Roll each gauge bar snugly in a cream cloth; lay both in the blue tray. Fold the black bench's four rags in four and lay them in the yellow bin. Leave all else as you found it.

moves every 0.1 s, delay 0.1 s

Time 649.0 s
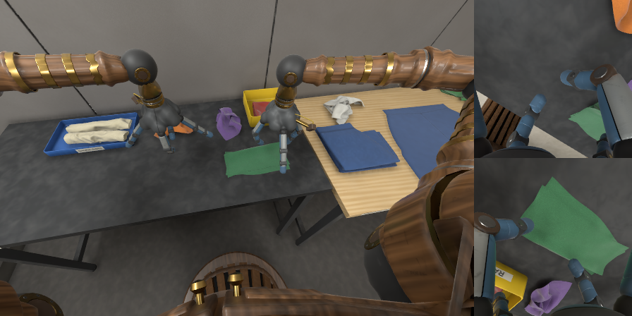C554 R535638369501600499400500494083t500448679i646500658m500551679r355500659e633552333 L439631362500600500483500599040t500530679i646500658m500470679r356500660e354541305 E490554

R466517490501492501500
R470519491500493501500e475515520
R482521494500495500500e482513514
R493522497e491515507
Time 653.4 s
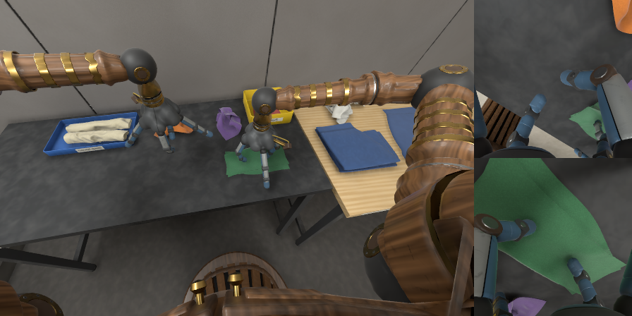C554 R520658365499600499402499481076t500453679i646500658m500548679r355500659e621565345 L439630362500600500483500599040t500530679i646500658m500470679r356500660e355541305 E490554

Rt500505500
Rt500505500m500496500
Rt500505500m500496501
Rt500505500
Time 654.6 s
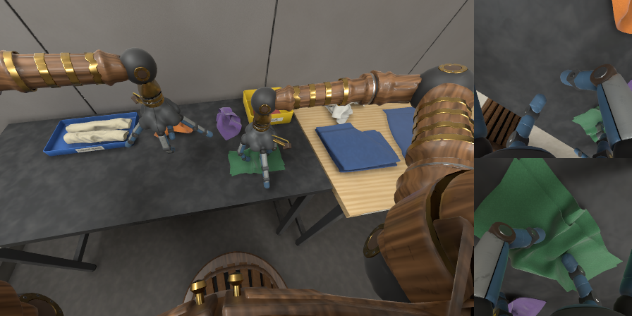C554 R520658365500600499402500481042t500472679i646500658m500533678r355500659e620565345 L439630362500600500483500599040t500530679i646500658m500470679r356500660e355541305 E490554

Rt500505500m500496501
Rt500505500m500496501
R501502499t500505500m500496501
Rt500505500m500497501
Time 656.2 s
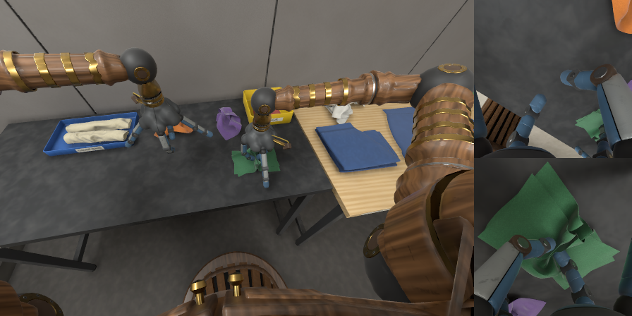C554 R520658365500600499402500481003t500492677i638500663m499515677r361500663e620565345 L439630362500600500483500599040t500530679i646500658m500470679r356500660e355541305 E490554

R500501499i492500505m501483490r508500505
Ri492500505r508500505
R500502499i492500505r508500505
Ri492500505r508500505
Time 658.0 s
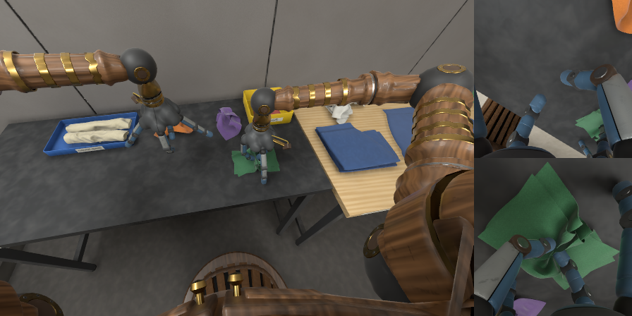C554 R520658365500600500402500481003t500492677i616500677m499514677r385500677e620565345 L439630362500600500483500599040t500530679i646500658m500470679r356500660e355541305 E490554

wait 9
Rt500506495i503500499m501488492r497500499
Rt500485501i514500492m501508499r485500492
Rt500463503i523500486m501531502r479500487
Rt500462503i520500487m501533503r476500484
R501500499t500468502i517500487m500538503r482500487
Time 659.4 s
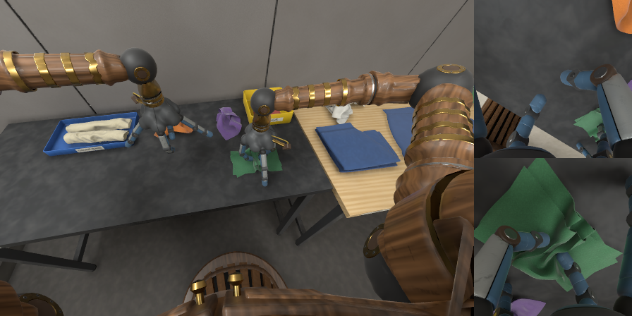C554 R520659365500600500402500481037t500472677i633500668m500529676r368500668e620565345 L439630362500600500483500599040t500530679i646500658m500470679r356500660e355541305 E490554

Rt500473500i510500492m500530501
Rt500480498m500525500
Rt500486499m500518501
Rt500501501m500501502
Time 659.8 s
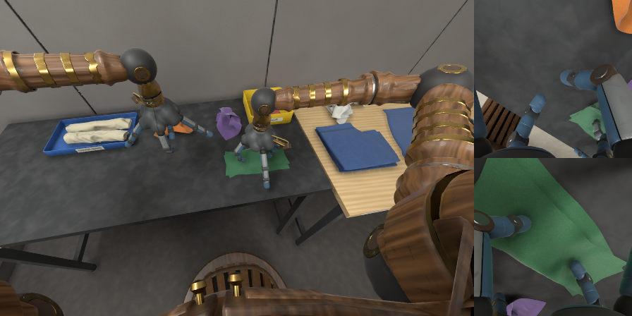C554 R520658365500600499402500481103t500438677i646500657m500560677r355500658e620565345 L439630362500600500483500599040t500530679i646500658m500470679r356500660e354541305 E490554

Rt500514500i495500504m500485500r505500504
Rt500520498i493500506m500476497r508500506
Rt500517497i492500506m500477495r508500506
Ri492500506r508500506
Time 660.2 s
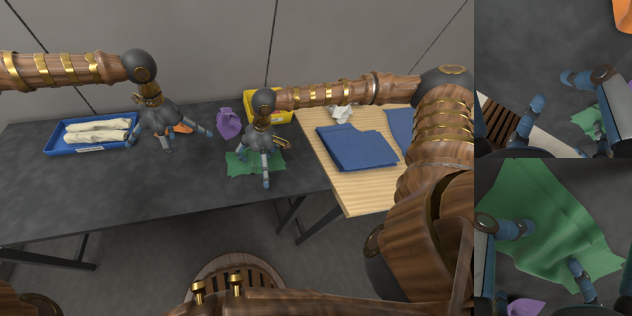C554 R520659365500600499402500481070t500454676i641500662m500544676r360500662e620565345 L439630362500600500483500599040t500530679i646500658m500470679r356500660e355541305 E490554

Rt500505500i492500506m500495500r508500506
R500500499t500500502i492500505m500502503r508500505
Ri492500505m500504503r508500505
R500501499t500498502i492500505m500504503r508500505
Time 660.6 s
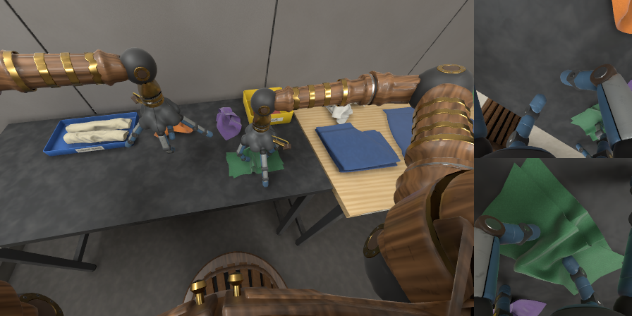C554 R521659365500600500402500481056t500460676i630500669m500537675r371500670e620565345 L439630362500600500483500599040t500530679i646500658m500470679r356500660e354541305 E490554

Rr504500503
Rt500498502i501500500m500504503r498500499
Ri506500496m500505502r493500496
Ri509500494r491500494
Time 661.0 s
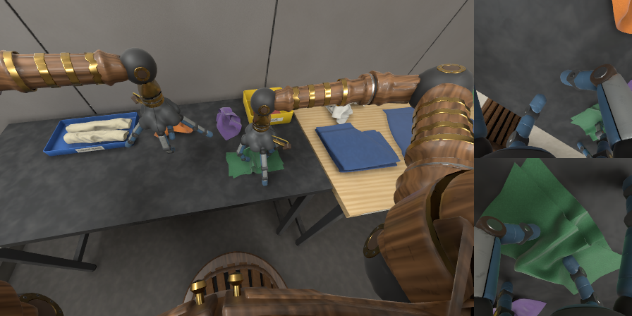C554 R521659365500600500402500481056t500460677i627500672m500537676r373500671e620565346 L439630362500600500483500599040t500530679i646500658m500470679r356500660e355541305 E490554

Ri509500494r491500494
Ri508500495m500504502r493500495
Ri506500496r494500496
R500502499i504500497m500504502r495500496
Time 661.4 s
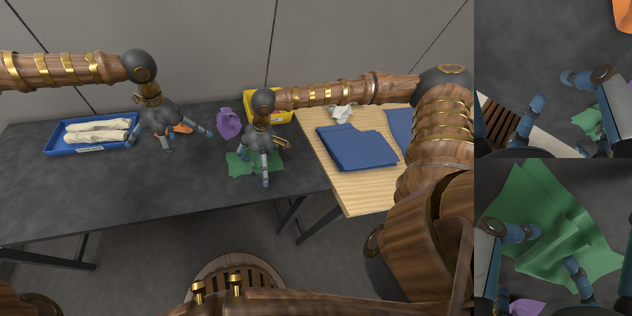C554 R521659365501600500402500481057t500461677i639500663m500537676r362500664e620565346 L439630362500600500483500599040t500530679i646500658m500470679r356500660e355541305 E490554

Ri504500496
Rr498500498
Ri504500496r498500498
hold
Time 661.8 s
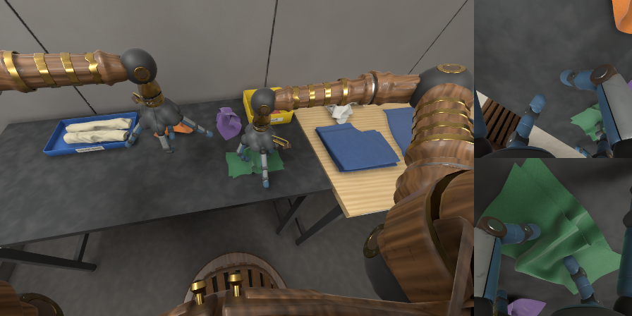C554 R521659365500600500402500481058t500460677i639500664m500538676r358500661e620565346 L439630362500600500483500599040t500530679i646500658m500470679r356500660e355541305 E490554

R500501499m500505502
Ri506500495r499500499
R500502499t500498501
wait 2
Rr499500500
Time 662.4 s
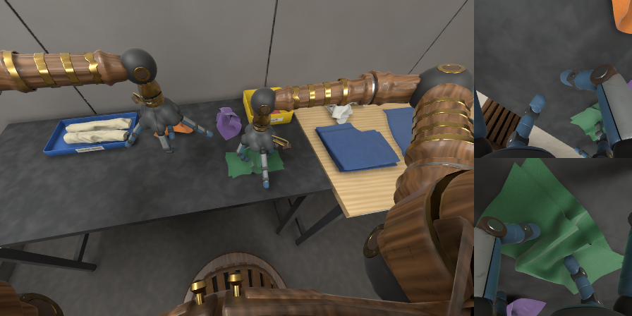C554 R520658365500600500402500481059t500460678i643500660m500539677r357500660e620565345 L439630362500600500483500599040t500530679i646500658m500470679r356500660e355541305 E490554

hold
hold
Rt500496501m500505502
Rt500490501i501500499m500511502r499500499
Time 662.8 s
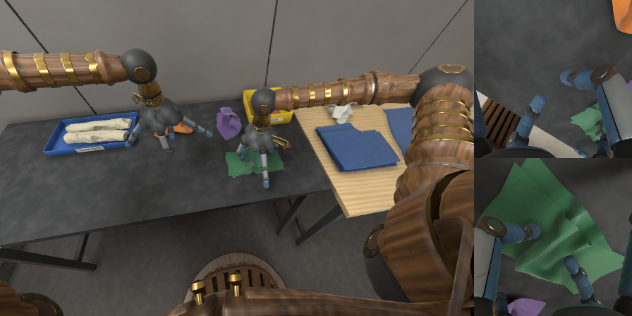C554 R520658365500600500402500481059t500460678i644500659m500539677r356500660e620565345 L439630362500600500483500599040t500530679i646500658m500470679r356500660e355541305 E490554

Rt500484501i502500498m500518502r498500498
Rt500484501m500519502
Rt500487501i503500497m500518502
Rt500491501m499515502
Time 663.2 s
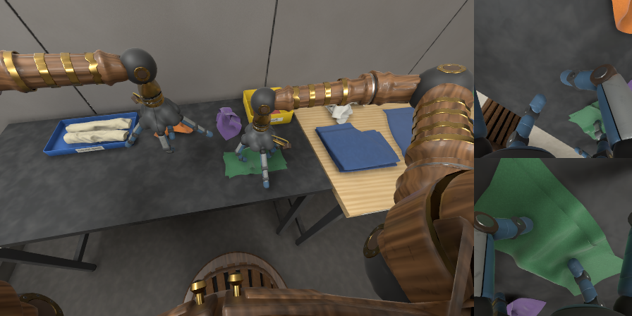C554 R520658365500600500402500481089t500443679i644500660m500552677r354500658e620565345 L439630362500600500483500599040t500530679i646500658m500470679r356500660e355541305 E490554

Rt500493501m499514502
Rt500495500m499512502
Rm500512502
R500502499m500512502
R500501499t500496501m500513502
hold
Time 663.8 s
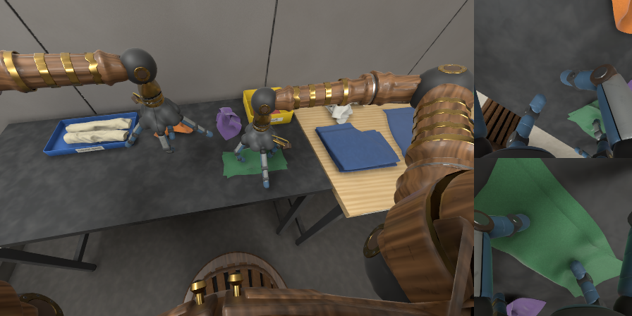C554 R520658365500600499402500481097t500440678i643500660m500557678r354500658e620565345 L439630362500600500483500599040t500530679i646500658m500470679r356500660e354541305 E490554

R500501499t500500501i502500498m500500501r501500500
Rt500505499i499500500m500491499r505500504
Rt500509498i496500503m500484497r508500506
R501500499t500509498i493500505m500485497r508500506
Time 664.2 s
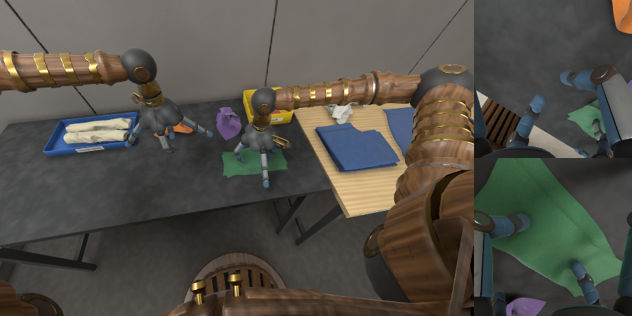C554 R520658365500600499402500481096t500441679i642500661m500557678r356500659e620565345 L439630362500600500483500599040t500530679i646500658m500470679r356500660e355541305 E490554

R501500499i494500504m500493499r508500506
R500500499t500503500i497500502m500498501r508500505
Rt500492502i515500488m500514503r490500493
Rt500490502i518500486m500515503
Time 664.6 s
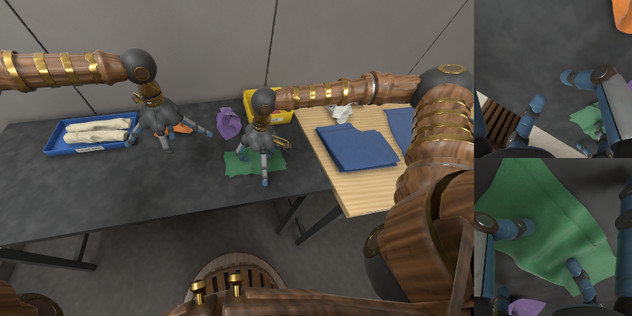C554 R520659365500600499402500481075t500450677i628500672m500545676r367500667e620565345 L439630362500600500483500599040t500530679i646500658m500470679r356500660e354541305 E490554

Rt500490502i515500488m500516503
Rt500494501i507500493m500513502
Rm500512502
hold
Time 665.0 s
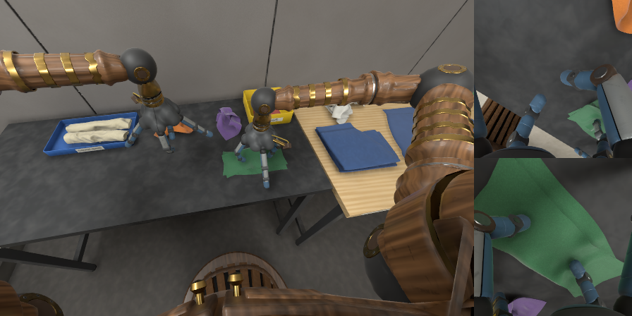C554 R520658365500600499402500481094t500442679i644500659m500555678r355500659e620565345 L439630362500600500483500599040t500530679i646500658m500470679r356500660e354541305 E490554

Rt500496501i501500499m500511502
hold
R500499499t500504500m500498501
Rt500510500m500491501
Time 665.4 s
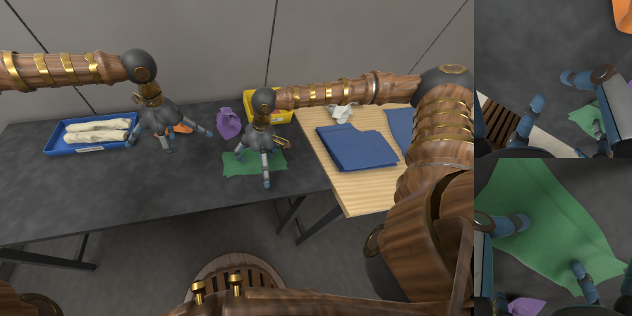C554 R520658365500600499402500481099t500441679i646500657m500560679r355500659e620565345 L439630362500600500483500599040t500530679i646500658m500470679r356500660e354541305 E490554

R500498499t500506499i498500502m500491499r500500499
R500494498t500511497i496500504m500482496r503500503
R499492498t500516495i492500506m500477492r507500506
R498492498i492500506m500481494r508500506
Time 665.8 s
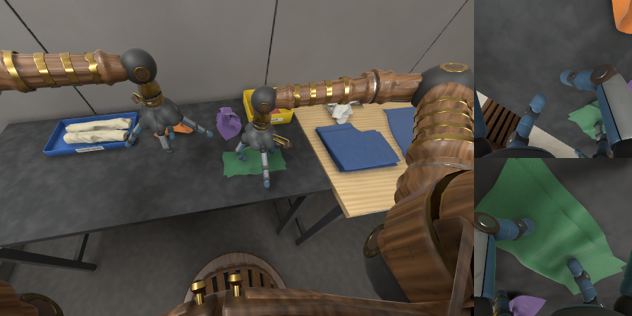C554 R520656365500600500402500481065t500456676i642500661m500541675r359500662e620564345 L439630362500600500483500599040t500530679i646500658m500470679r356500660e354541305 E490554

R496494498t500495503i504500497m500508504r495500495
Ri506500496m500515506r493500494
Ri506500495r491500492
hold
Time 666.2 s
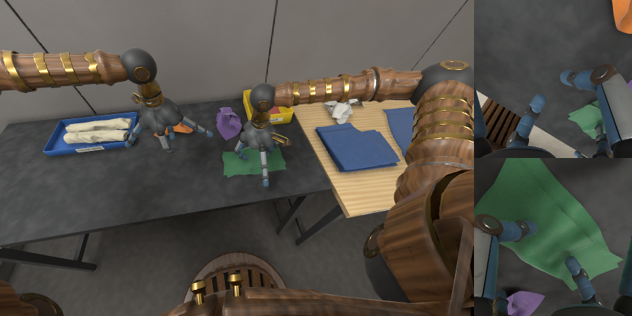C554 R519655365500600500402500481074t500452679i645500659m500546678r357500660e619563346 L439630362500600500483500599040t500530679i646500658m500470679r356500660e355541305 E490554

R499501499i501500499
R498503498
R497504498i505500496
R496504498
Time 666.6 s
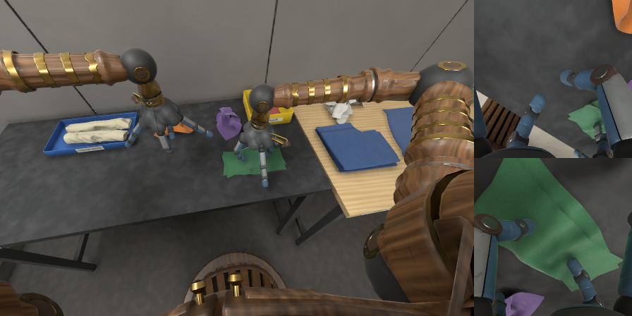C554 R519656364500600499402500481077t500451679i643500660m500548679r354500657e619564346 L439630362500600500483500599040t500530679i646500658m500470679r356500660e354541305 E490554

R498503499501501500500i502500498
hold
R500499499
hold
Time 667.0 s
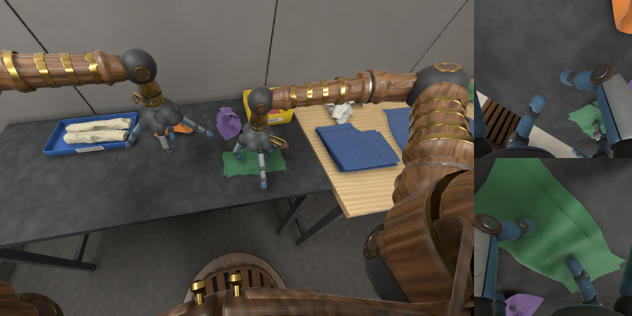C554 R518657364500600500402500482078t500451679i646500657m500548679r354500657e618565347 L439630362500600500483500599040t500530679i646500658m500470679r356500660e354541305 E490554

hold
R500500499
R500501499
hold
R501501499
hold
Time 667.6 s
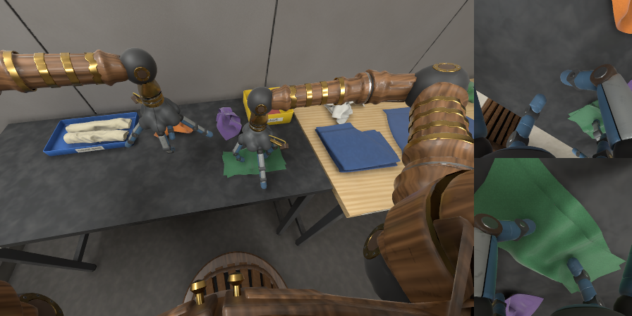C554 R518657364500600500402500482078t500451679i646500657m500548679r354500657e618565346 L439630362500600500483500599040t500530679i646500658m500470679r356500660e355541305 E490554

R500500499
R500500499
R500501499
hold
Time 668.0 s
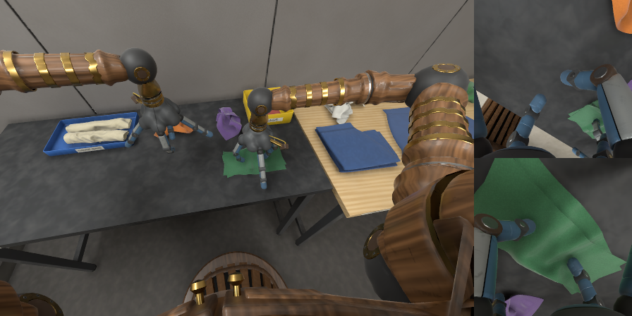C554 R518658364500600500402500482078t500451679i646500657m500548679r354500657e618566347 L439630362500600500483500599040t500530679i646500658m500470679r356500660e355541305 E490554

R500500499
hold
Rm500501500
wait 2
R500500499t500505499m500497500
R499501499t500510500m500491501
R497501498t500512500m500489500
R497501498t500512500m500488500
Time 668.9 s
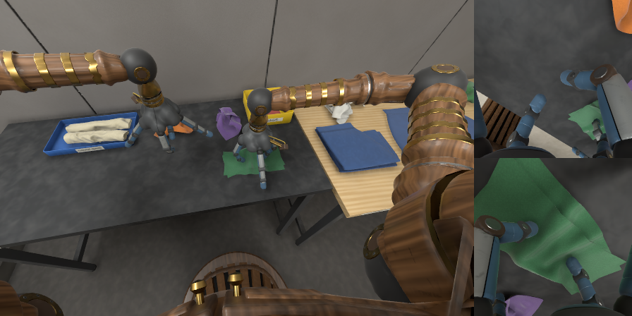C554 R517658364500600500402500482062t500460679i646500657m500541679r354500657e618566347 L439630362500600500483500599040t500530679i646500658m500470679r356500660e355541305 E490554

R498501499t500502499m500498499
R497501499t500506498i496500503m500490497r503500503
R497501498t500511495i493500506m500483493r506500505
R497501498t500514494i492500506m500480492r508500506
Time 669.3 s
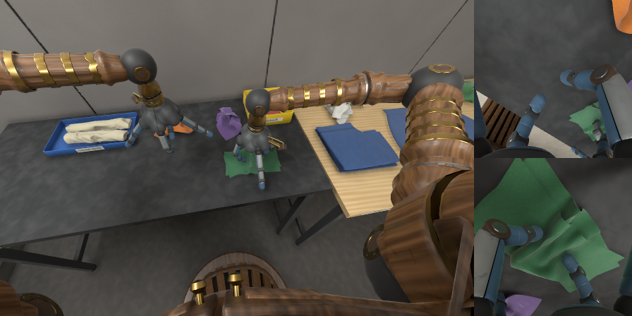C554 R516658364500600500402500482040t500470677i643500660m500529676r357500660e616566348 L439630362500600500483500599040t500530679i646500658m500470679r356500660e355541305 E490554

R497500498t500510496i492500506r508500506
R497500498t500506498i492500506m500493497r508500506
R497500499t500503500i492500505m500497500r508500505
R497500499i492500505r508500505
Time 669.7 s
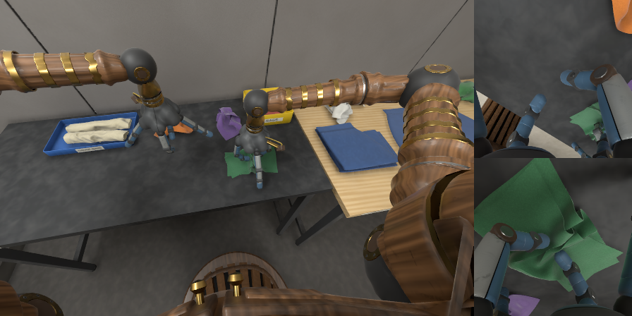C554 R515659364500600500402500482016t500480672i634500667m500516670r365500666e616567348 L439630362500600500483500599040t500530679i646500658m500470679r356500660e355541305 E490554

R497501499t500500501i492500505m500500502r508500505
R497501498t500499502i492500505m500503503r507500504
R498501498t500498503i491500505m500505504r507500504
Rt500497503i491500504m500506504r507500504
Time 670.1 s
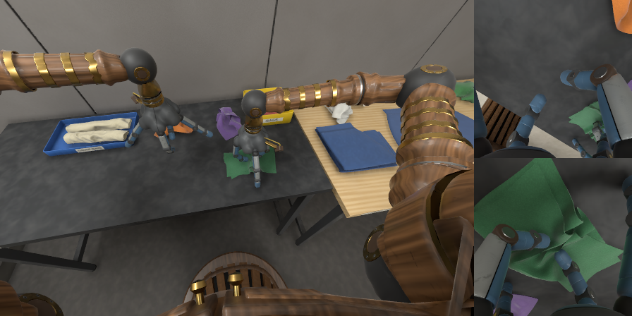C554 R514659364500600500402500482017t500480674i624500673m500517673r375500672e614567349 L439630362500600500483500599040t500530679i646500658m500470679r356500660e355541305 E490554

Rt500496503i498500501m500505503r504500502
Rt500496503i505500498m500505503r497500499
Rt500495503i510500495m500505503r492500496
Ri511500494m500505503r489500494
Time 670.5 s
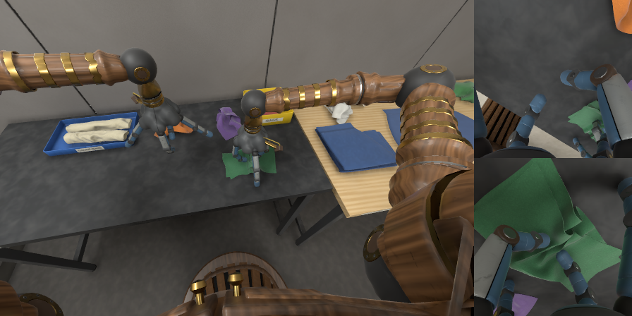C554 R513659364501600500402501482021t500480675i623500674m500521675r377500673e614567349 L439630362500600500483500599040t500530679i646500658m500470679r356500660e355541305 E490554

R500502499t500497502i511500493m500502501r489500493
Rt500502500i506500496m500496498r494500496
R499502499t500507497i498500501m500489494r502500501
R498502499t500508496i492500505m500487493r508500505
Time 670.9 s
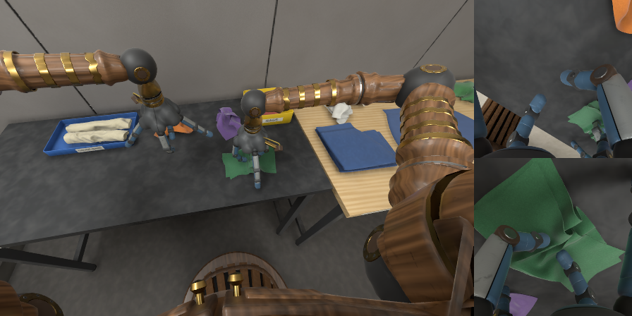C554 R513659364501600500402501482019t500481675i633500667m500519675r366500667e614567349 L439630362500600500483500599040t500530679i646500658m500470679r356500660e355541305 E490554

R498501499i492500505r508500505
R498500498t500503499i492500505m500495498r508500505
R498500498i492500504r509500505
R498501499t500503499i493500503m500497499r508500504
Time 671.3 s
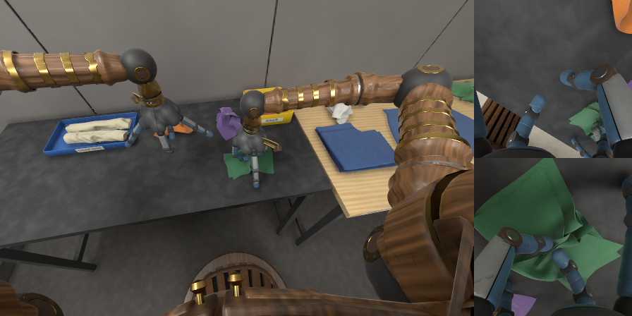C554 R512659363500600500402500482004t500486673i624500673m500510670r376500673e613568349 L439630362500600500483500599040t500530679i646500658m500470679r356500660e355541305 E490554

Ri495500502m500496499r506500503
R499501499t500504499i496500502m500495499r504500502
R498502499
Rt500505499m499494498
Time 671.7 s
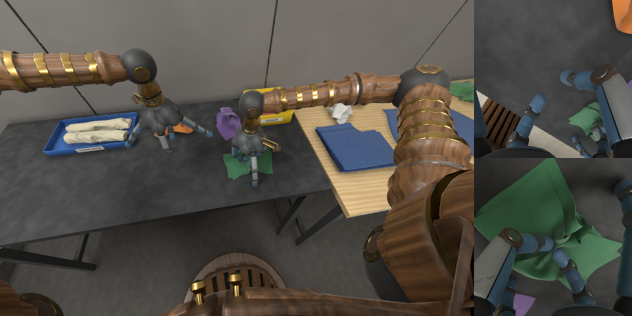C554 R512659363501600500402501482002t500487673i617500676m501509671r383500677e613568350 L439630362500600500483500599040t500530679i646500658m500470679r356500660e355541305 E490554

R500502499
Rt500505498m499493496
Rt500505498
Rt500505498
Rm499492496
R500499499
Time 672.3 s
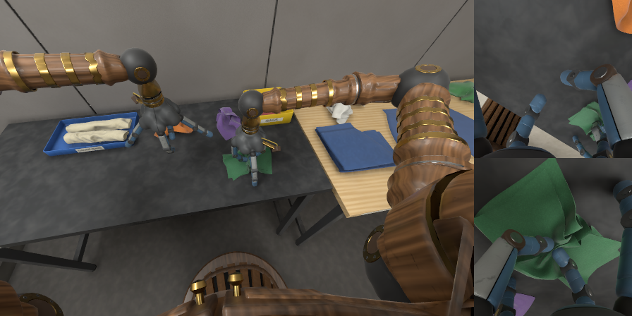C554 R511659363501600500402501482001t500489674i617500677m501510672r384500677e612568350 L439630362500600500483500599040t500530679i646500658m500470679r356500660e355541305 E490554

R500496499
R500493499t500506497
R501487499m499491495
R501482499500499501500
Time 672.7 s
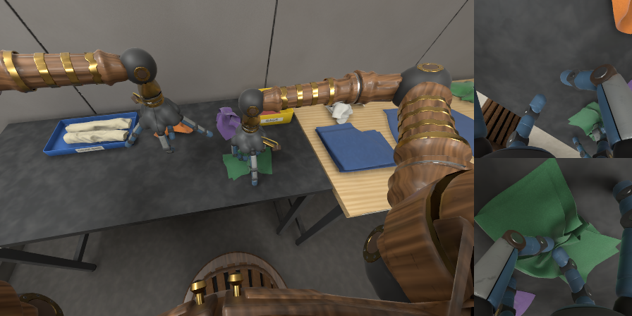C554 R511657363500600500402500482001t500489675i616500677m501510673r384500677e613567350 L439630362500600500483500599040t500530679i646500658m500470679r356500660e355541304 E490554

R501480499t500506497
R500479499
R500478500t500507496e500486500
R501479501499501500500m499490494
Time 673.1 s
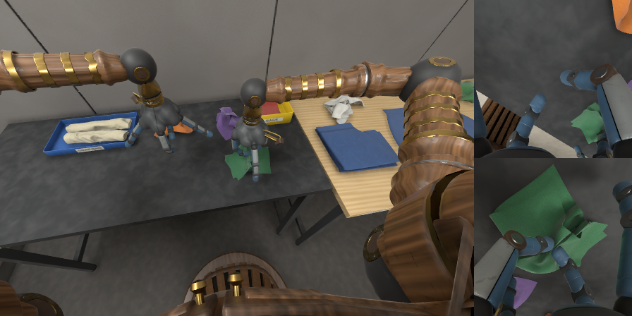C554 R511648363499600500402499481001t500489675i616500677m501510673r384500677e614563349 L439630362500600500483500599040t500530679i646500658m500470679r356500660e354541305 E490554

R502480501499505500500
R502482501500509500500
R502483502500510500500
R503484502500510500500
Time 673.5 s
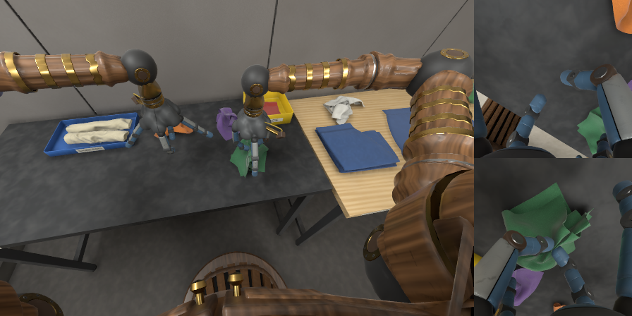C554 R512640364499600500400499490001t500489675i616500677m501509674r384500677e615558348 L439631362500600500483500599040t500530679i646500658m500470679r356500660e355541305 E490554

R503483503500511500500
R503483502500511500500e501489498
R502483502500510500500e501488498
R502483503500510500500
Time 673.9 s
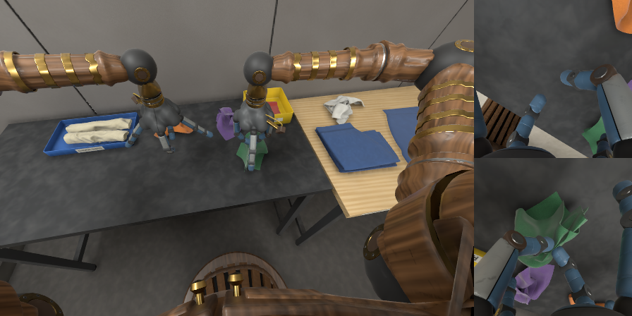C554 R514631366499600500400499509001t500489675i616500677m501509674r384500677e616552347 L439630362500600500483500599040t500530679i646500658m500470679r356500660e354541305 E490554

R503483503500511500500
R503485503500511500500
R504488504500510500500
R504491504499510500500
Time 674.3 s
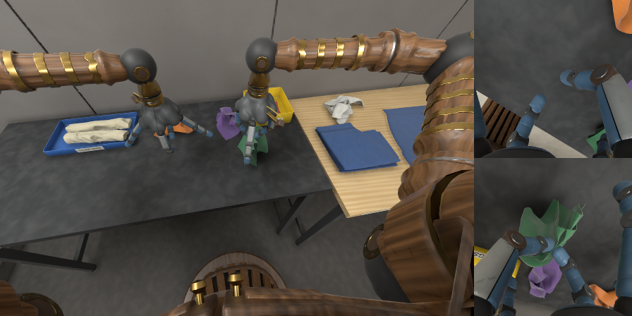C554 R515626368499600500403499523001t500489675i616500677m501509673r384500677e617549346 L439630362500600500483500599040t500530679i646500658m500470679r356500660e355541305 E490554

R503495503499511500500
R502497502500511499500
R502498501500510499500e497495501
R502498501500510500500
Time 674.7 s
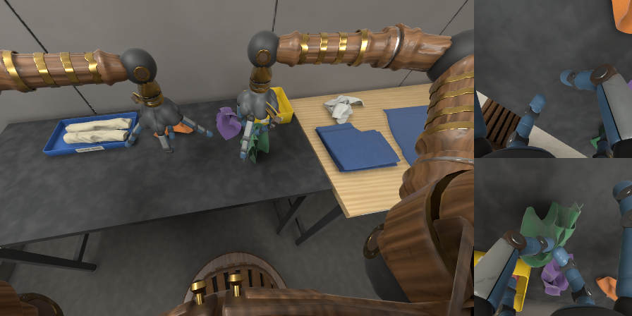C554 R516624369500600499409500541001t500489675i616500677m501509673r384500677e617547345 L439630362500600500483500599040t500530679i646500658m500470679r356500660e355541304 E490554

R502498502501511500500
R503498503501511500500
R503498503500510500500
R502499502500510500500
